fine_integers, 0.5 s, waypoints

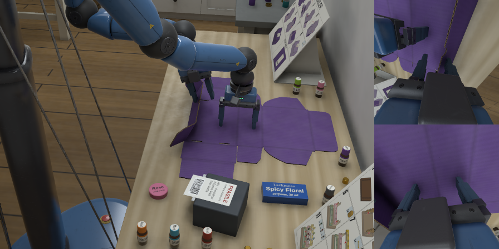R 532 -28 15, 0 0 -100, 95 -32 0, 93. L 438 54 74, 29 -10 -95, -90 30 -31, 45. Base. Camera 123 -1149 851, 17 79 -58, 98 -20 2
53234,-2806,1489,25473,18375,-21,9343,43765,5447,7387,-17142,23827,-3766,4544,0,0,0

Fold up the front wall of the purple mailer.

53220,-2821,2204,25397,18456,18,9400,39780,7241,4740,-18043,25047,-1223,4582,-14,14,0
